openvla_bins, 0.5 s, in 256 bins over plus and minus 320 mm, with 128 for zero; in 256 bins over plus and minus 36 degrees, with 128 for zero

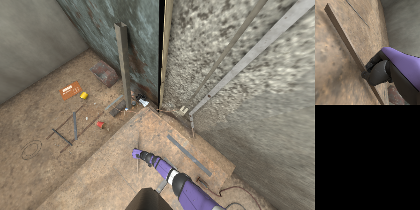R -179 420 961, -8 -3 100, -98 20 -8, 0, tips 17 40 122, 20 56 121, 7 54 122, -8 28 67, -17 30 58. Base. Camera 1081, 0 -36 -93

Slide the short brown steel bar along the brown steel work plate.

156 114 131 129 151 191 0 127 128 128 129 131 130 128 128 128 128 128 127 128 128 127 128 128 128
